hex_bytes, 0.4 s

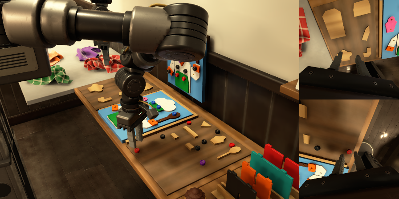R -77 556 751, 0 100 0, -51 0 -86, 29. L -220 459 1226, 0 100 0, 6 0 -100, 41. Base. Camera 607, -3 48 88, 100 6 0

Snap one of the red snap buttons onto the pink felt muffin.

7F97F98C2800800800BD3800800800800800800A18800800800
